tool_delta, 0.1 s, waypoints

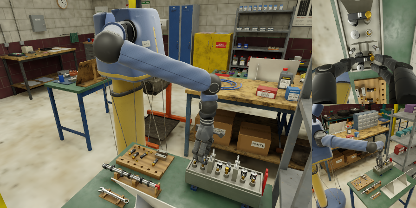R 218 622 783, 0 100 0, -63 0 -78, 47, tips 0 -35 177, 15 38 178, -15 31 177. Camera 763, -1 41 91, 100 2 0

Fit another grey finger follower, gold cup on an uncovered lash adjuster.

R500500506500500499485t500506498i500489498m500500500
